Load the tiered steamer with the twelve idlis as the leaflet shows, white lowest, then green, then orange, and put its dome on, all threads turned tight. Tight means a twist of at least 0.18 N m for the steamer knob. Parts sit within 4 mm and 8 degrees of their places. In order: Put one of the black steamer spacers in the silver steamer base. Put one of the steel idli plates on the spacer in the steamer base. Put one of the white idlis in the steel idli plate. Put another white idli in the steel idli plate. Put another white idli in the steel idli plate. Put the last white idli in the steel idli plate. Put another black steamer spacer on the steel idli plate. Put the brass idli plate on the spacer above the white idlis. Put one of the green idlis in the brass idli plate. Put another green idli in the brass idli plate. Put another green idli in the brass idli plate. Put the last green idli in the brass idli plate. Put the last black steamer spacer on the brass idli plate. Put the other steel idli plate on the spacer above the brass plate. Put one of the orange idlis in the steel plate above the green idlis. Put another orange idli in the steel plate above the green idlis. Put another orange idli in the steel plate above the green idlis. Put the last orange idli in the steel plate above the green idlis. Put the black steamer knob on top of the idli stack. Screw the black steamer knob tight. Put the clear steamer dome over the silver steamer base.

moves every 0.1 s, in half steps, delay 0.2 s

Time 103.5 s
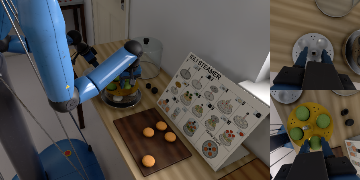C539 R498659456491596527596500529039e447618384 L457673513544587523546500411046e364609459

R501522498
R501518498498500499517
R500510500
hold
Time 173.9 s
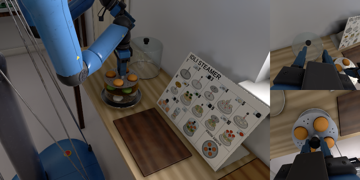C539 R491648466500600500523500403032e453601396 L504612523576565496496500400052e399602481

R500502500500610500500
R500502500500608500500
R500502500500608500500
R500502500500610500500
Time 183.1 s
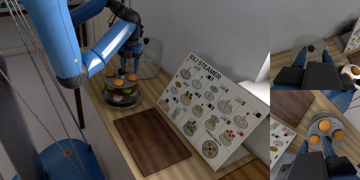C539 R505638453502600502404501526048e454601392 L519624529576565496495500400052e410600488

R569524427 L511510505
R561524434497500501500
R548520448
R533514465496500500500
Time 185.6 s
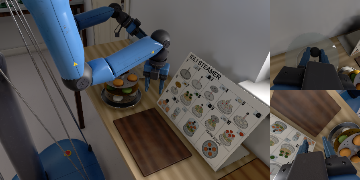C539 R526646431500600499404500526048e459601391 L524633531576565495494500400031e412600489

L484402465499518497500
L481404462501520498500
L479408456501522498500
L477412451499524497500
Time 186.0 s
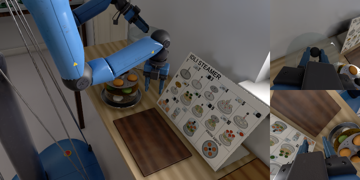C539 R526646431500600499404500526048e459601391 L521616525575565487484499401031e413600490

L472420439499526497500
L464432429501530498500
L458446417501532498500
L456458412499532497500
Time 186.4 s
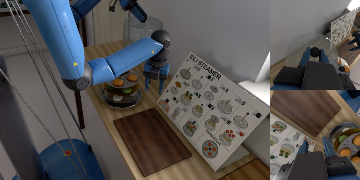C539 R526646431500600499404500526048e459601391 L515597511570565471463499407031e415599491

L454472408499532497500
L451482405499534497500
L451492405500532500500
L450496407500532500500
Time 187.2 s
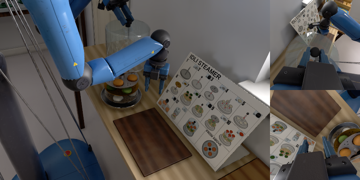C539 R526646431500600499404500526048e459601391 L496591474552565444427499432031e408601484

L486498478500510500500
hold
L500496500
hold
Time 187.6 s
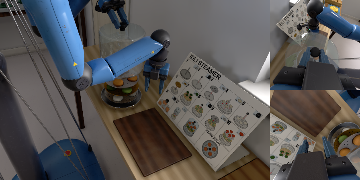C539 R526646431500600499404500526048e459601391 L492591466546565439420499440031e405601482

hold
hold
hold
L498496499498500499500
hold
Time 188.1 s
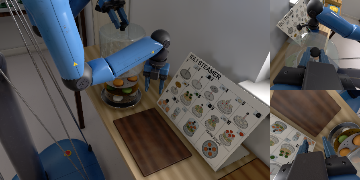C539 R526646431500600499404500526048e459601391 L492590466546565439420499440031e405601482

L498498499
hold
hold
L498514499
L500536500
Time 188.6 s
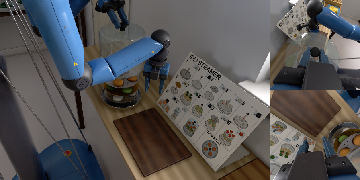C539 R526646431500600499404500526048e459601391 L492591465546564439420499440031e405601482

L498558499
L497572501
L497582501
L497582501
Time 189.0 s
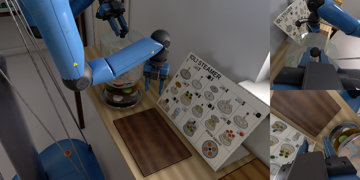C539 R526646431500600499404500526048e459601391 L492600465546564438420500440031e400602480

L498580499
L498580499
L497574501
L497562501
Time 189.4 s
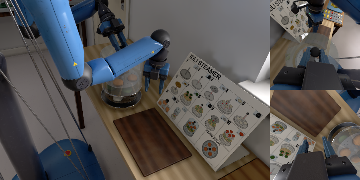C539 R526646431500600499404500526048e459601391 L492621465546564439420500440031e391601477

L497544501
L497530501
L497522501
L498520499
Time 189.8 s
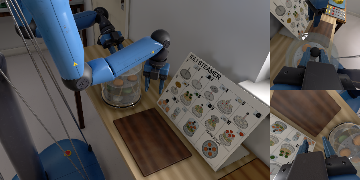C539 R526646431500600499404500526048e459601391 L492633465546564439420499440031e389601477

L500510500
hold
hold
L498500499500500500515
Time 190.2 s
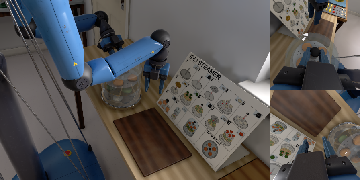C539 R526646431500600499404500526048e459601391 L492636465546564439420500440031e389601476

hold
hold
L500500500
hold
hold
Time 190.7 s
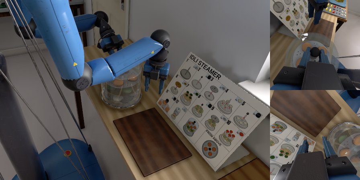C539 R526646431500600499404500526048e459601391 L492636465546564439420500440038e389601476

L499488502
L499468502
L491452513
L477444533
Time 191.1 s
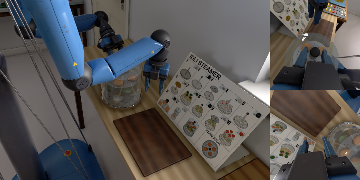C539 R526646431500600499404500526048e459601391 L492634465546564439420500440046e389601476

L467446549
L464452556
L466462550
R500500500 L475472537
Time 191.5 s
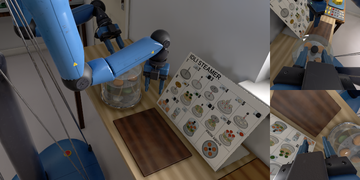C539 R526646431500600499404500526048e459601391 L486622473546564439420500440046e389601475

L485484522
L494494508
L499498502
hold
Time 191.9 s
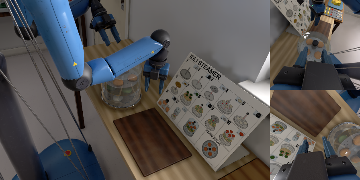C539 R526646431500600499404500526048e459601391 L481617480546564439420500440046e390601474

hold
hold
hold
L502500501
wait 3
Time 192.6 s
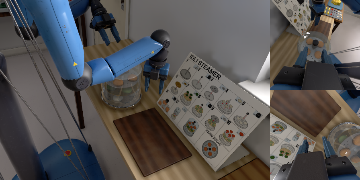C539 R526646431500600499404500526048e459601391 L482617480546564439420500440046e390601475

hold
hold
hold
hold
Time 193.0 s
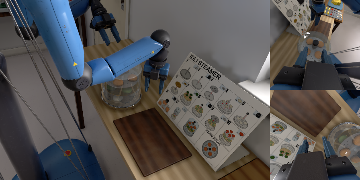C539 R526646431500600499404500526048e459601391 L482617480546564439420500440046e390601475

hold
hold
hold
hold
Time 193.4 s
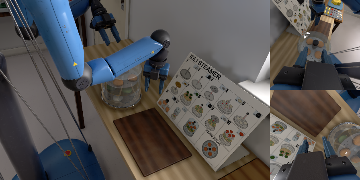C539 R526646431500600499404500526048e459601391 L482617480546564439420500440046e390601475

done
